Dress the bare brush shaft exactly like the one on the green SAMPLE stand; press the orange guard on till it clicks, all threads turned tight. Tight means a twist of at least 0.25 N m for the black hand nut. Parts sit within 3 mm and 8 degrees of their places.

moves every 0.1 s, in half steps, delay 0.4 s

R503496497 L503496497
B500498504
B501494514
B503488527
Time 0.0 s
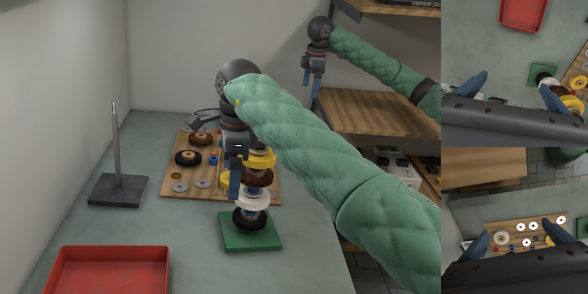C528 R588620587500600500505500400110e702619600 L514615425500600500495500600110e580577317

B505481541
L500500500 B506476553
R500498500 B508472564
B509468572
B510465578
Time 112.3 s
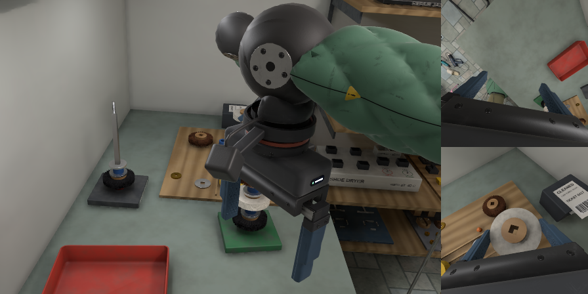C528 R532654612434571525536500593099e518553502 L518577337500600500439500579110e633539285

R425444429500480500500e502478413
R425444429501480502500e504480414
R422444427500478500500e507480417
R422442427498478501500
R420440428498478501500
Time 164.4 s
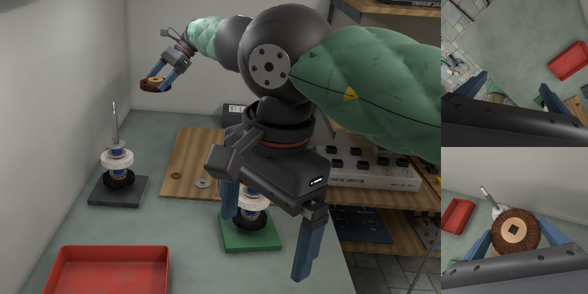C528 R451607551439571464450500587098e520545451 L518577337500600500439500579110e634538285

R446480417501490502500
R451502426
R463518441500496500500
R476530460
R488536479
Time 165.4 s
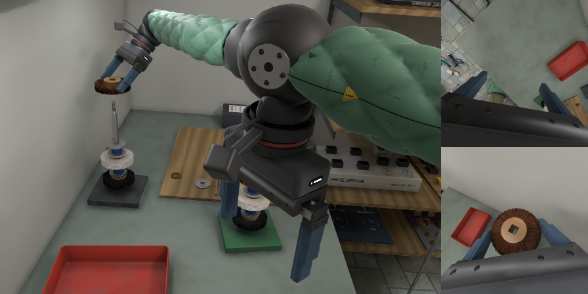C528 R429601518444571457439500579098e524545435 L518577337500600500439500579110e633538286

hold
hold
R504504501
R504514501
R504520501
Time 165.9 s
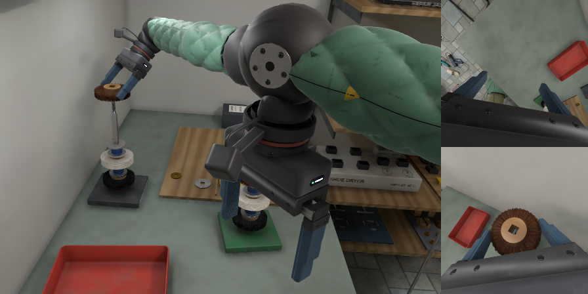C528 R429605518444571457439500579098e524547435 L518577337500600500439500579110e634538285

R504522499
R504526499
R504530501
R504532501
R504532499
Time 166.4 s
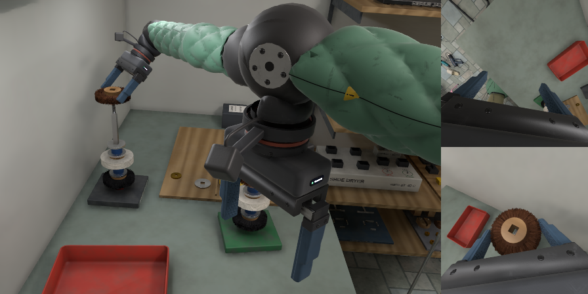C528 R429608518444571457439500579098e524548435 L518577337500600500439500579110e633538286

R504532499
R504534501
R503546501
R502558499
R504566499
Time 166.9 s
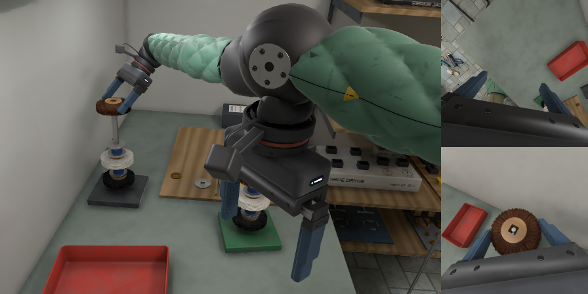C528 R429618518444571457439500579098e522554435 L518577337500600500439500579110e634538286

R504562501
R504552501
R504544501e493536511
R504528499e496524508
R504516501
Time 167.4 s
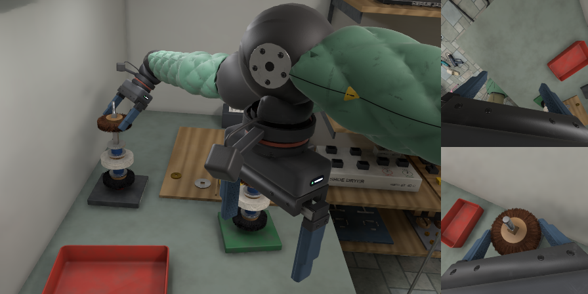C528 R429632518444571457439500579098e521562436 L518577337500600500439500579110e633538286

R504506501
hold
hold
hold
Re497498510
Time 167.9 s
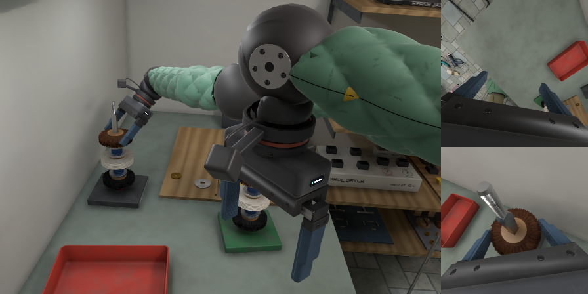C528 R429642518444571457439500579098e520566437 L518577337500600500439500579110e634539286

Re496468520
Re497448528
Re498440537
Re499442540
Re501438546
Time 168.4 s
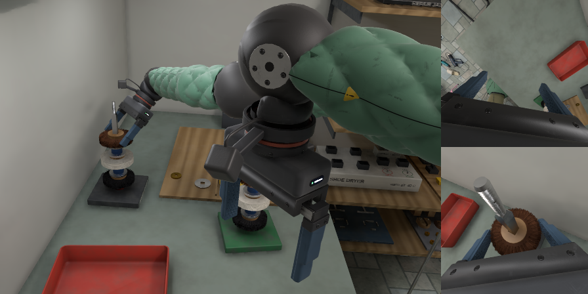C528 R429642518444571457439500579098e520562439 L518577337500600500439500579110e633538286

Re503442546
Re504444549
Re504450554
Re506452555
Re506456559
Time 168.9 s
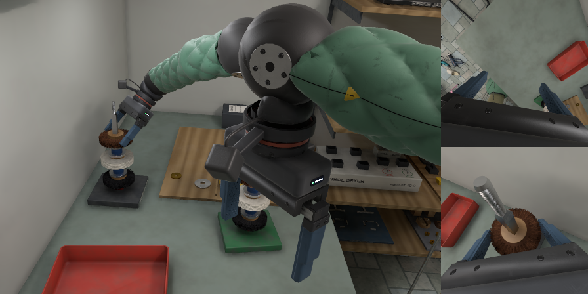C528 R429642518444571457439500579098e521543448 L518577337500600500439500579110e633539286

Re507458563
Re508464565
Re510468566
Re510474566
Re511476568
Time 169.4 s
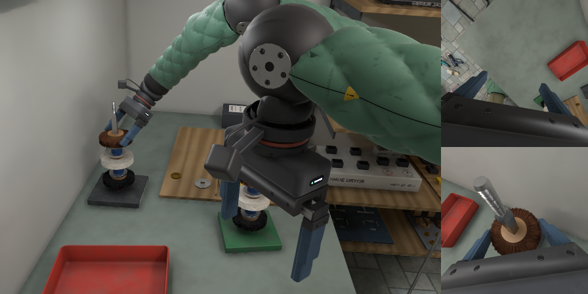C528 R429642518444571457439500579097e523529460 L518577337500600500439500579110e633539286

Re504490549
hold
hold
hold
hold
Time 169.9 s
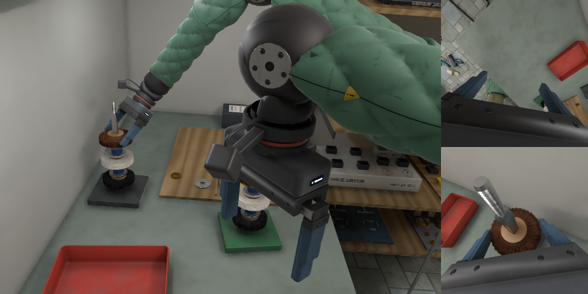C528 R429642518444571457439500579097e528516477 L518577337500600500439500579110e633539286

hold
hold
hold
R504496499500500500513
hold
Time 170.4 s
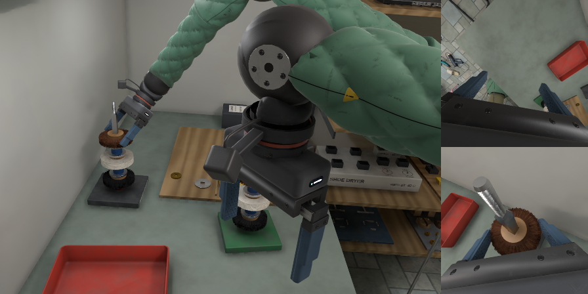C528 R429642518444571457439500579097e529514480 L518577337500600500439500579110e633539285

hold
hold
R508490504
R517476513
R531460521
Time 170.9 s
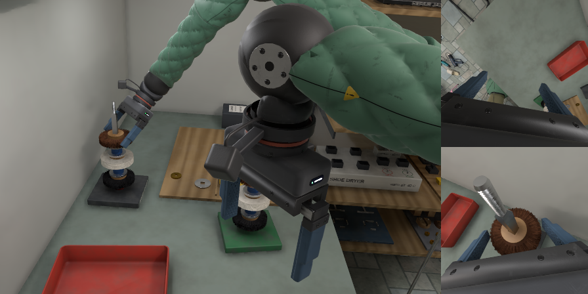C528 R429642518444571457439500579110e529514480 L518577337500600500439500579110e634539285

R545444531e513476508
R559438537501500502460e518466511
R577450539501500502460e520466510
R589476533500502500460e516476509
R594514523499502498472e506494513
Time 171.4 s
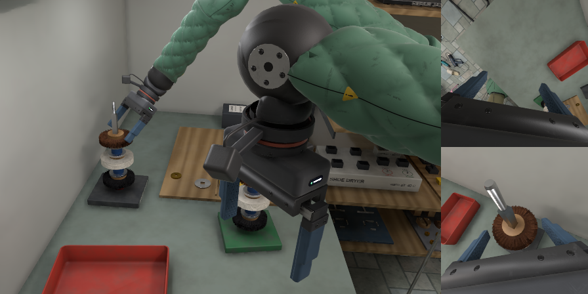C528 R433638521444571457439500579110e530511480 L518577337500600500439500579110e634539285

R596542514499504498500e497506516
R594558508500504500500
R591558507500504500500
R596560507500504500500
R595556505500504500500
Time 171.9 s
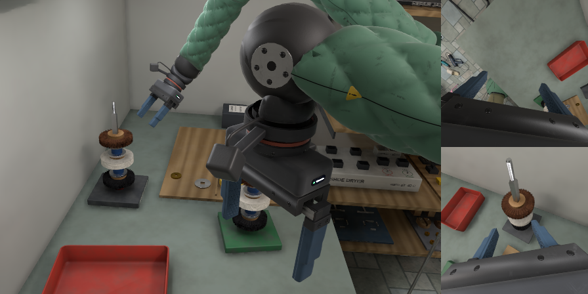C528 R453633529443571458440500580068e538500484 L518577337500600500439500579110e633539286

R597558505500506500500e484530529
R590558505e483534531
R585560507499504498500e482540534
R574560506499504498500
R554560505
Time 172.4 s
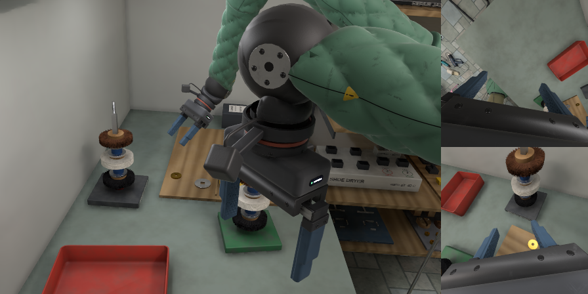C528 R479650531441570461444500583068e536503491 L518577337500600500439500579110e633539286

R537558502500502500500
R523554500
R515544499
R506530500
R506518500
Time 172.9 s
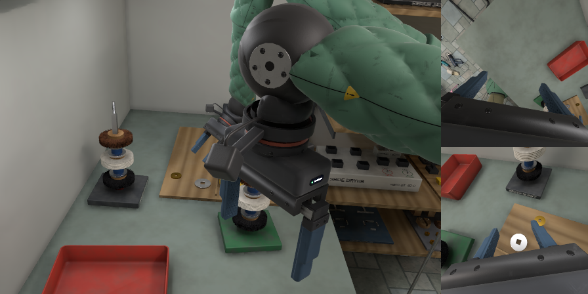C528 R494665533440571462447500585068e533510498 L518577337500600500439500579110e633539286

R504506501
hold
R502496499
hold
hold
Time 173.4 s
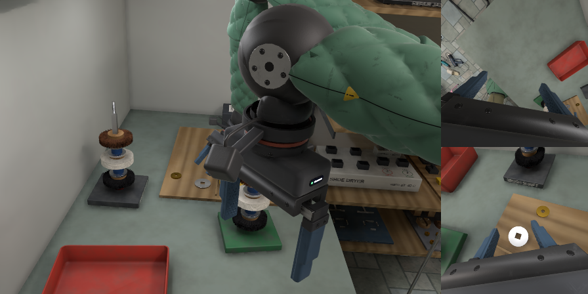C528 R496674533440571463447500585068e530519504 L518577337500600500439500579110e633539286

hold
R502496499
R501496497
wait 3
R502516499
R504536499
R504544499
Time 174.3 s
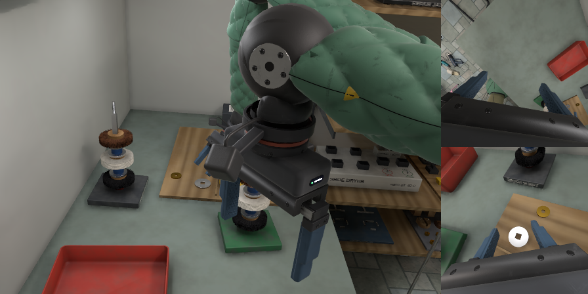C528 R496674532440571463447500585068e530519503 L518577337500600500439500579110e633539286

R504540501
R502530499
R504524499
R504516499
R504510501
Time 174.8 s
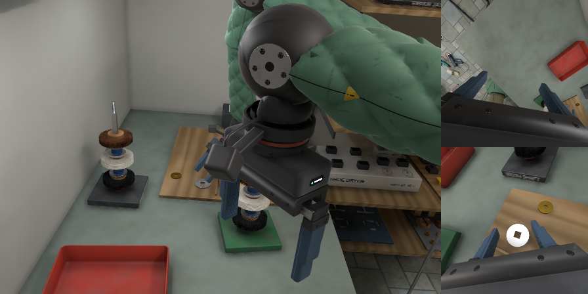C528 R496683532440571462447500585068e528526507 L518577338500600500439500579110e633539286

R502502499
R502500499
hold
R504496501500500500460
R504496499500500500460
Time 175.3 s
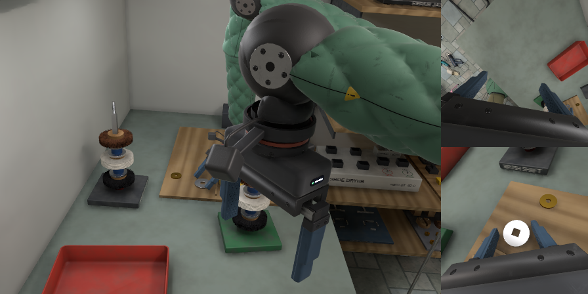C528 R496688532440571463447500585068e527530509 L518577337500600500439500579110e634539285

R502496499501500502460
hold
R503496501500500500490
R504496501500500500490
R504494499500500500490
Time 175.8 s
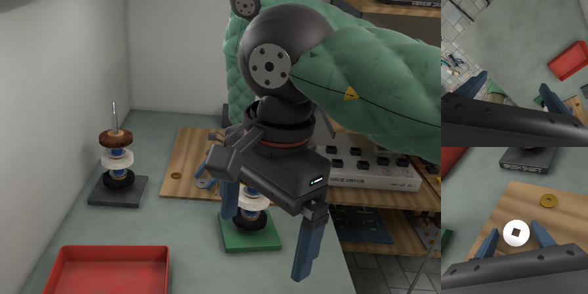C528 R496688532440571463447500585058e526530509 L518577337500600500439500579110e633539286

R502482499
R502466499
R502450499e507468483
R502440499e510460480
R504444501
R504456501
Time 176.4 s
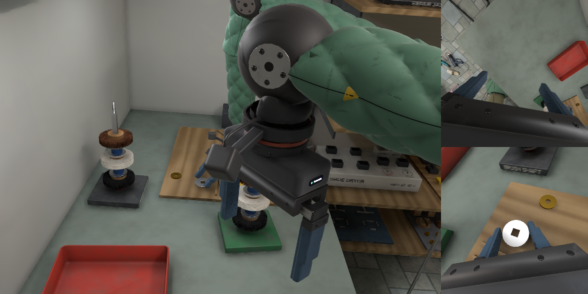C528 R496686532440571463447500585054e527529509 L518577337500600500439500579110e633539286

R503474501
R500488500
hold
hold
R502474499
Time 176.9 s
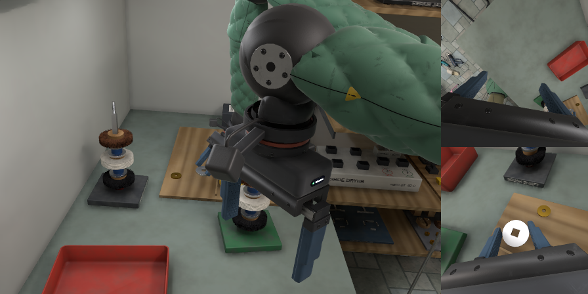C528 R496674532440571463447500585054e530519504 L518577337500600500439500579110e633539285

R499450498
R495426498
R488414496500502500500
R473404495
R459402491500502500500
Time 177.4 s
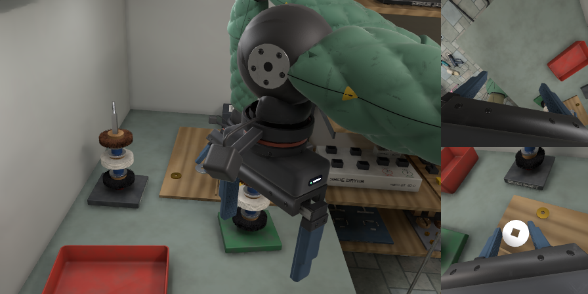C528 R496670532440571463447500585054e531515501 L518577338500600500439500579110e634539285

R446402489e529446450
R440406487500502500500e528452452
R438408485501502502500e526460453
R436406486501504502500e523464450
R439410487e520472455
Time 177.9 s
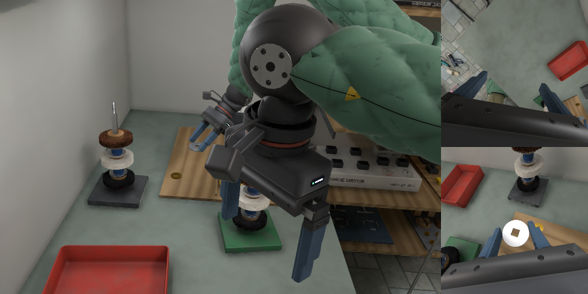C528 R489649531440571464448500586054e537502492 L518577337500600500439500579110e633539285

R438406485500502500500e519476456
R438406485500502500500e517480456
R439408487501504502500e514484459
R439410487e509490463
R437412488e505498465
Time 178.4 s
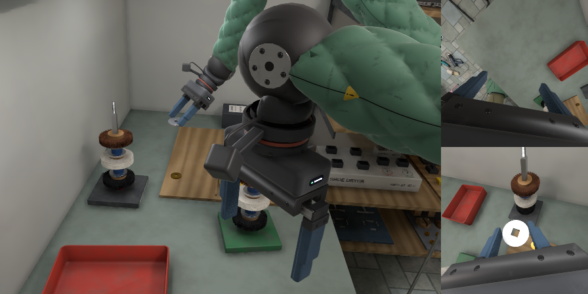C528 R470624527439571465450500587054e548487478 L518577337500600500439500579110e633539286

R427420485500502500500e495508468
R416434482e482520472
R411456480500502500500e468536479
R413480481501502502500e459548485
R422504482e453556493
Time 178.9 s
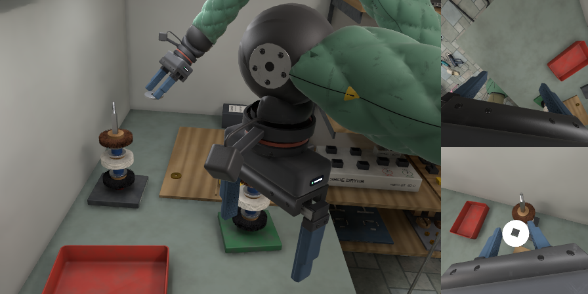C528 R453603523438571466452500588054e553482469 L518577337500600500439500579110e633539286

R436518486499502503500e453556497
R461532492e457552504
R482536498e463546504
R497530497e470538504
R504520499e475532502
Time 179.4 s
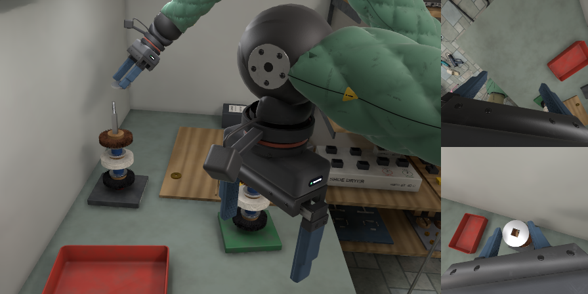C528 R433599519438571467453500588054e547487467 L518577337500600500439500579110e633539286

Re481526500
hold
R502496499
hold
R504498499
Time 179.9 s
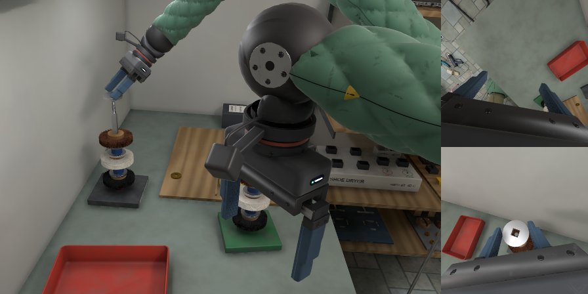C528 R428607518437570467454500589054e542494468 L518577337500600500439500579110e634539285

R504504499
R504512499500498500500
R504518501
R504522501
R504526499e477532506
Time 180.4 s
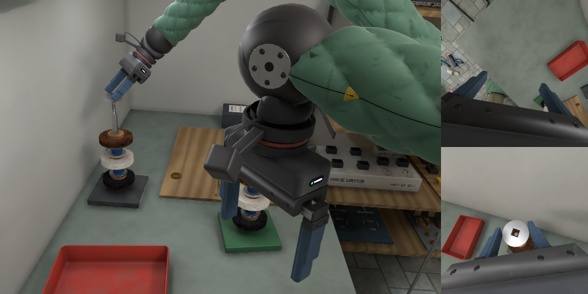C528 R428608518437570467454500589054e542494468 L518577337500600500439500579110e633539286

R504532499e475534507
R504532501e475536507
R504532501e474538505
R504530499e476538504
R504532499e473540503
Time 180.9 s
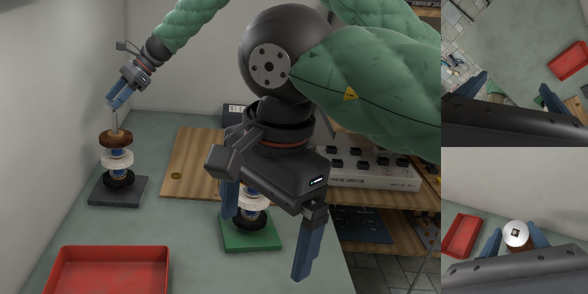C528 R428614518437571467453500588054e540497470 L518577337500600500439500579110e633539286

R504540501e472544505
R504548501e469548509
R503548501e471550508
R502540499e474546505
R504528499e478538503
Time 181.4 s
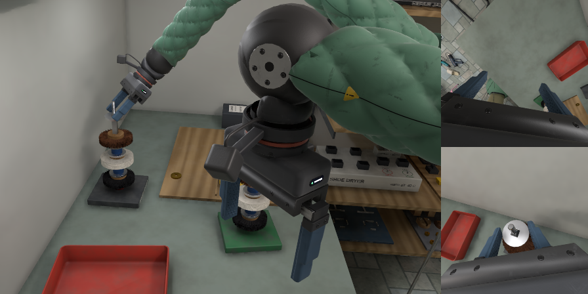C528 R428624518437571467453500588054e536501472 L518577337500600500439500579110e633539286

R504516499
hold
hold
hold
R503496501502500499513
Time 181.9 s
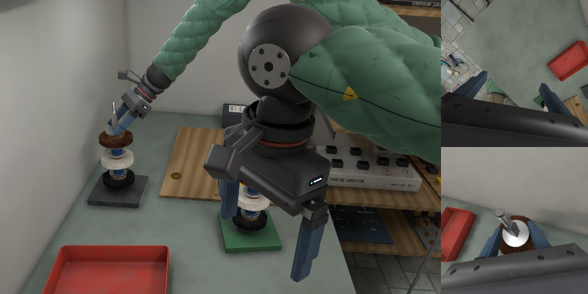C528 R428635518437571467453500588054e532508474 L518577337500600500439500579110e634538285

hold
R504496501500500500500
hold
R506492500
R517478507
R533462516
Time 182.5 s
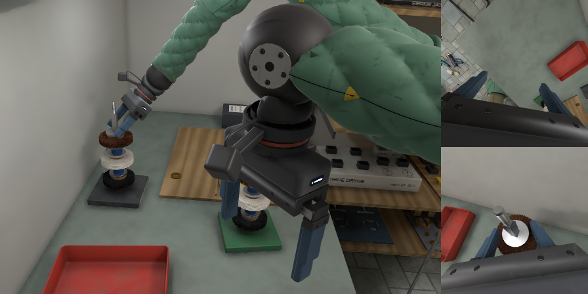C528 R428636518438571467453500588067e532509474 L518577337500600500439500579110e633539285

R553444524
R569438529500500500478e525462504
R589450531e529458509
R604472532500498500500
R611502527
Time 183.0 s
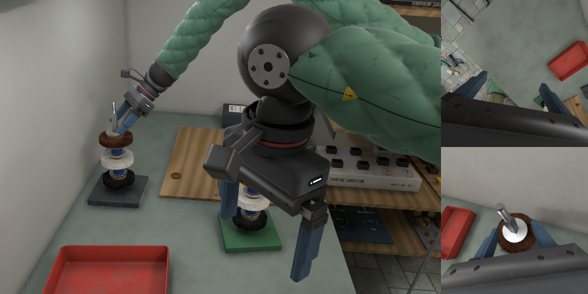C528 R432631520438571467453500588067e535503474 L518577337500600500439500579110e634538285

R612524523
R610538519500498500500e500502523
R611542517e495506529
R612542519499498498500e491512530
R613540516499496498500e489516529
